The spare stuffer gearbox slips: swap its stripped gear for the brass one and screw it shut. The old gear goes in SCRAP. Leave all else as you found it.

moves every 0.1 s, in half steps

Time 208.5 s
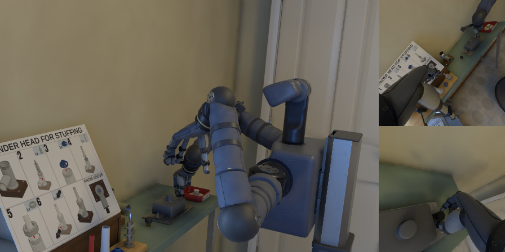C511 R500657701500600499456501590013t515528624i515566625m506545563r490543556l478542551e554580741 L507588570500600500572500430096t515512623i521394624m504394625r487393622l472396602e535600501

R503498501500392500500t500498500i500503500
R503500501498386501500i500502500
R503502501498390501500i500499500
R503500501499394503500i500499500e583506544
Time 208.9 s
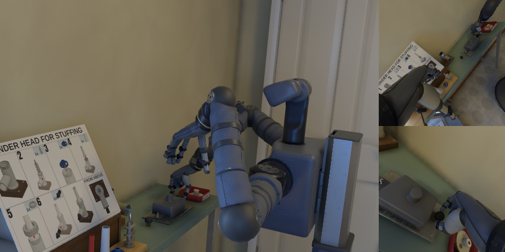C511 R500656701501600500405501531016t515526624i515569625m506545563r490543556l478542551e571581753 L507588570500600500571500430096t515512623i521394624m504394625r487393622l472396602e535600501

R502500499498408501500e560488524
R500500500498426501500t500499500m500499503r500499502l500499502
R500500500498436501500m500498506r500499504l501498503
R499500503498446501500t500504500i500497500m500499511r500498510l501498508e514492503
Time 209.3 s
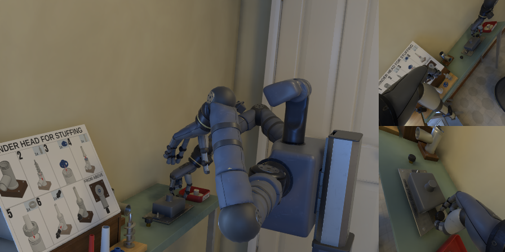C511 R500656701501600500404501473016t515525624i515568625m506544566r490542558l478541553e580579757 L507588570500600500572500430096t515512623i521394624m504394625r487393622l472396602e535600501

R499500503498470501500
R500500500498498501500i500496500
R502500499500532500500t501504499i501497499e498508501
R502500499502556499500t501512497i502490497m500500498r500500498l500500498
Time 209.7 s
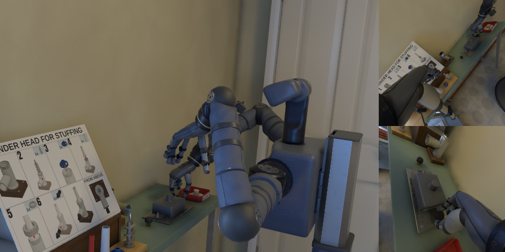C511 R500656701501600499405501469013t514528625i515566625m506544574r490540566l479539559e581579757 L507588570500600500571500430096t515512623i521394624m504394625r487393622l472396602e535600501

R500500500500568500500t503518494i503483494m500500497r500500497
R499500498500580500500t503519494i503482494l501500497
R497498499502594499500i502482494m500500497r500500497l501500497
R497498499502604499500m500500497r500500497e418488454
